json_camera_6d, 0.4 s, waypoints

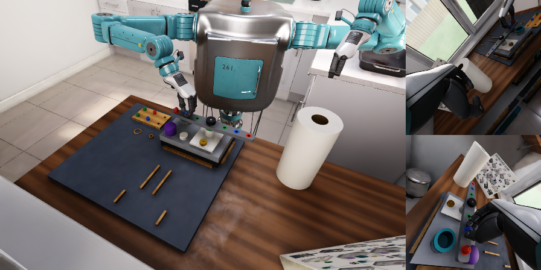R -57 -83 816, -2 73 68, 69 51 -52, 7, tips 15 34 125, 24 57 126, 6 56 126. L 418 -190 758, -2 73 69, 62 -53 58, 12, tips 17 -27 106, 18 -66 108, 7 -43 74. Base. Camera 650, 2 -73 -68
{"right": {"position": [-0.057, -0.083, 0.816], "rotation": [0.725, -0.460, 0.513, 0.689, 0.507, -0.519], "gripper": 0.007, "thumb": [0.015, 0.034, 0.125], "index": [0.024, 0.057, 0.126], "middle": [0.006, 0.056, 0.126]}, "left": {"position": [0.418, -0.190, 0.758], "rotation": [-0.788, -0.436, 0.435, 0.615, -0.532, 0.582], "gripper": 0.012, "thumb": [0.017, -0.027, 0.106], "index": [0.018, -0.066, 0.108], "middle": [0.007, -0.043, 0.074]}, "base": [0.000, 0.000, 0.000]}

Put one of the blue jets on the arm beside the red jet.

{"right": {"position": [-0.057, -0.082, 0.817], "rotation": [0.725, -0.460, 0.513, 0.689, 0.507, -0.519], "gripper": 0.013, "thumb": [0.015, 0.032, 0.125], "index": [0.024, 0.061, 0.126], "middle": [0.006, 0.060, 0.126]}, "left": {"position": [0.417, -0.190, 0.758], "rotation": [-0.788, -0.436, 0.435, 0.615, -0.532, 0.582], "gripper": 0.013, "thumb": [0.017, -0.027, 0.107], "index": [0.018, -0.066, 0.108], "middle": [0.007, -0.043, 0.073]}, "base": [0.000, 0.000, 0.000]}
